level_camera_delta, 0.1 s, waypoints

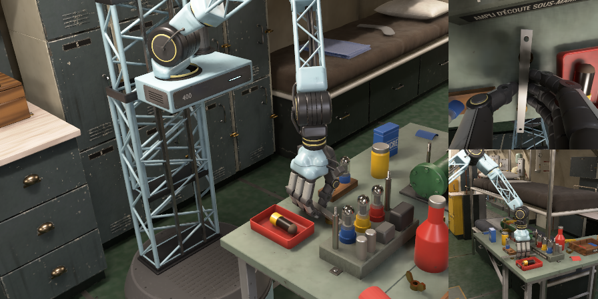R 172 798 1217, 1 100 0, -87 1 -50, 17, tips 0 -21 176, 30 19 178, 0 19 178, -30 19 178. Camera 826, -4 45 89, 100 9 0

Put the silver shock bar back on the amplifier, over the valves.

R500499500500501500483t500513495i500493498m500494498r500493497
